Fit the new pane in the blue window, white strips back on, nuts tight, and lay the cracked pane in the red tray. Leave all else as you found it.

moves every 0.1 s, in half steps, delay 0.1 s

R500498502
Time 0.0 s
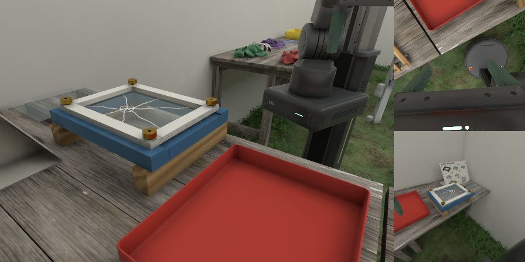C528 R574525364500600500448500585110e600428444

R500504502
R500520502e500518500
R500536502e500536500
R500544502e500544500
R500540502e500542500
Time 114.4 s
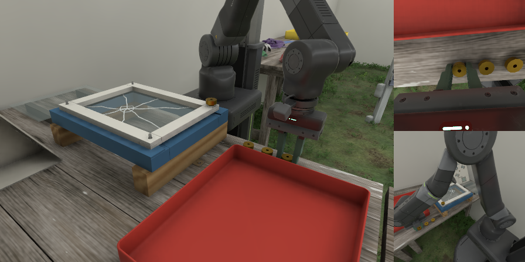C528 R553587370500600500419500558025e545458431

R500498502500500500515
hold
hold
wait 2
R498478502
R500450502
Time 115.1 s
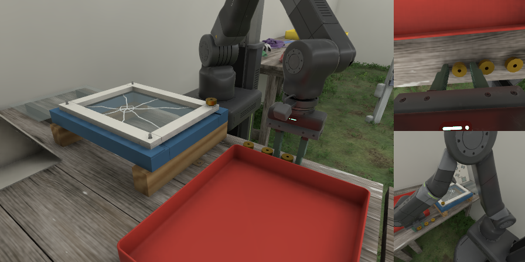C528 R553586371500600500419500558040e545458431

R500416502
R500388502500502500500
R484380511500522500500
R463388522500550500500
R443420534500578500500
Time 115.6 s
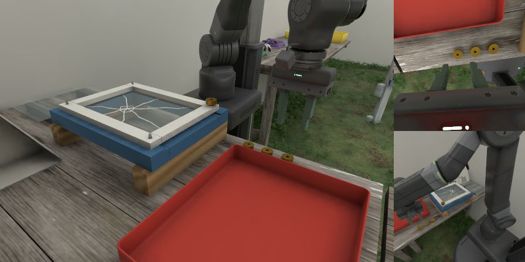C528 R551561372500600500426500567040e539449444

R431458540500596500500
R427484543502604500500
R427496543502606500500
R424500545500606500500
R424498545500606500500
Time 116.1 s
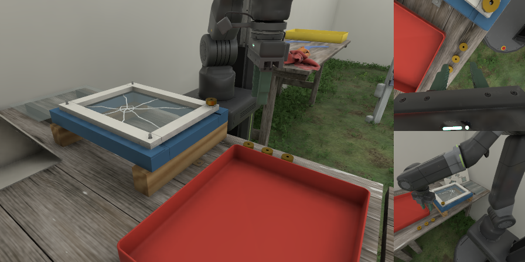C528 R533553382500600500507500600040e529442457

R424498545500606502500
R427500543500604502500
R429508542500600500500
R436520539500592500500
R456534526500564502500
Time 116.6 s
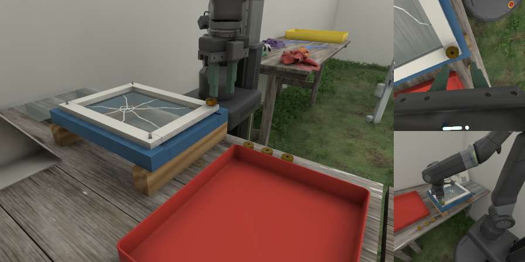C528 R513554393501600500586500551040e522439466

R479542512502528502500
R495534505502508500500
hold
hold
hold
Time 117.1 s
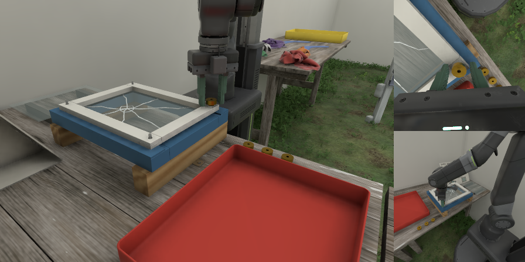C528 R509561396500600501595500532040e521440463

R500500500500500500460
hold
hold
hold
R500498502498498500500
R500498502498464500500
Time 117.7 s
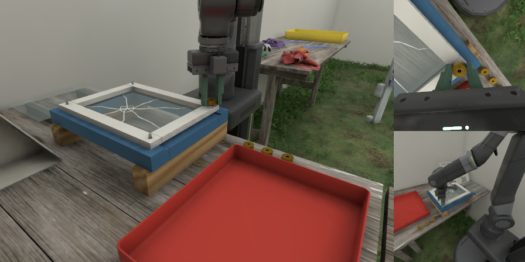C528 R509561396500600501595500532027e521440463

R500498502500416500500
R500498502500388500500
R502498502500382500500
R502498502500382500500
R502498502500382500500
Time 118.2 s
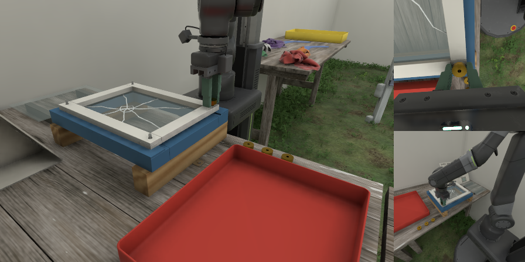C528 R509561396500600500549500587027e521440463

R502498502500380500500
R502498502500380500500
R501498504500380500500
R501498504500382500500
R501498504500382500500
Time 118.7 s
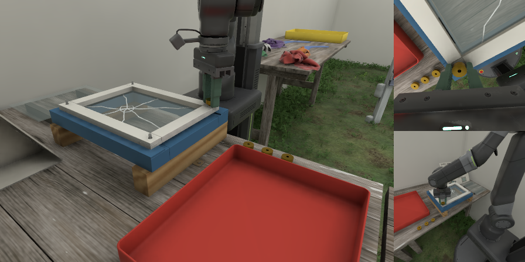C528 R509561395500600500444500583027e521440463

R501498504500380500500
R501498504500380500500
R501498504500380500500
R501498504500382500500
R499498504500382500500
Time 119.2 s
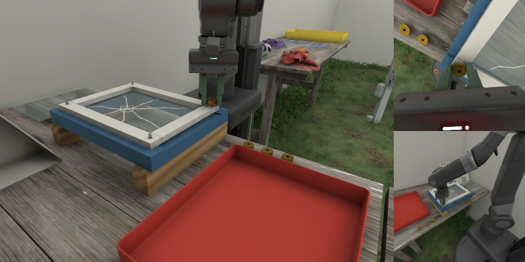C528 R509561395500600500401500487026e521440463

R499498504500380500500
R499498504500380500500
R499498504500380500500
R499498504500382500500
R499498504500382500500
